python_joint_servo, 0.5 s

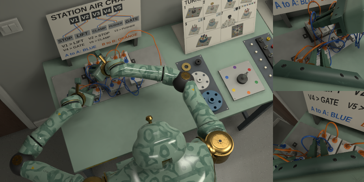R joints 90 7 -84 70 74 -60 46, 661 83 97, 53 44 -72, 64 -77 0, 12. L joints 82 50 -80 113 75 -60 43, 567 132 85, 52 -45 -73, -65 -76 0, 12. Torso joints 275. Base. Camera -51 175 1461, 36 -17 -92, -36 -93 3
right.servo_j([1.564, 0.126, -1.465, 1.229, 1.299, -1.044, 0.802])
right.gripper.move(0.012)
left.servo_j([1.426, 0.878, -1.388, 1.968, 1.317, -1.039, 0.751])
left.gripper.move(0.012)
torso.move(0.275)
base.move(0.000, 0.000, 0.000)

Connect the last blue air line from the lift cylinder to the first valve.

right.servo_j([1.544, 0.115, -1.473, 1.207, 1.280, -1.028, 0.791])
right.gripper.move(0.000)
left.servo_j([1.396, 0.874, -1.393, 1.957, 1.280, -1.013, 0.744])
left.gripper.move(0.000)
